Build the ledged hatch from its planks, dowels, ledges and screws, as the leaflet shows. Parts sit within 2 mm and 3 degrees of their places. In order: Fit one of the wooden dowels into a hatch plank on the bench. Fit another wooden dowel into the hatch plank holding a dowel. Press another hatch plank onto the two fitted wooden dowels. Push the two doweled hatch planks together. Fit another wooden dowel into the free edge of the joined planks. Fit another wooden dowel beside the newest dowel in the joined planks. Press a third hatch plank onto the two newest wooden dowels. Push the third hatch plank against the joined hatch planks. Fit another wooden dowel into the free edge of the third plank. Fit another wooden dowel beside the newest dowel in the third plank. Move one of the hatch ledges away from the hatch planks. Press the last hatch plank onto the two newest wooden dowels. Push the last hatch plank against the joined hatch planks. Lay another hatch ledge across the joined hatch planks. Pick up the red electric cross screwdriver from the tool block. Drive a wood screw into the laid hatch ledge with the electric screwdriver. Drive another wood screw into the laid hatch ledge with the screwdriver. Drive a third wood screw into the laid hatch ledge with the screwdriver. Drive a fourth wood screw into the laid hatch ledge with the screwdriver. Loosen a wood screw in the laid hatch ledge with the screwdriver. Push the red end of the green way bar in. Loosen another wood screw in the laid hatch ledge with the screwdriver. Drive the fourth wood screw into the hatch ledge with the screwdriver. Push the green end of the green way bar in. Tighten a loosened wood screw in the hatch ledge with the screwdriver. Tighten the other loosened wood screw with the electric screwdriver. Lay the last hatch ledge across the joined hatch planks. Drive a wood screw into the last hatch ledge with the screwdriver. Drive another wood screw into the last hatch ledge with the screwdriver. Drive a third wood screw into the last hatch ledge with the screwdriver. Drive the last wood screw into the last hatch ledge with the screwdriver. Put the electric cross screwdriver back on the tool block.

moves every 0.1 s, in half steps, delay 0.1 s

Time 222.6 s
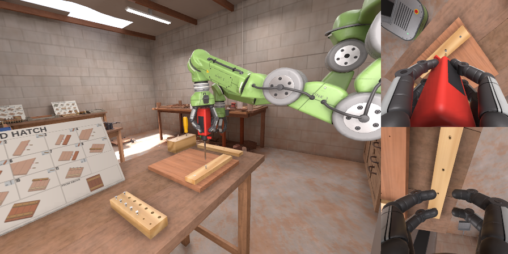C511 R539558494500600500546500589024t518480630i518520631m482520631r482480631e604506451 L511534418503600501400503494018t520516644i518482645m482483645r482518645e564496369

R502498496
hold
hold
L500496497
R500498497
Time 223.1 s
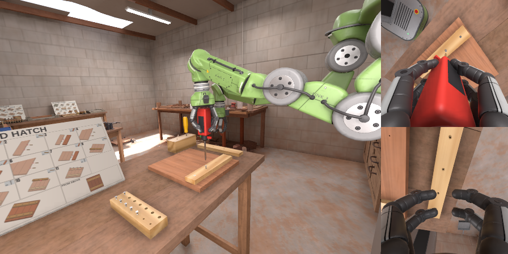C511 R539558494500600500546500589024t518480630i518520631m482520631r482480631e604506451 L511534418503600501400503494018t520516644i518482645m482483645r482518645e564496369

hold
hold
hold
L503498495
L504500492
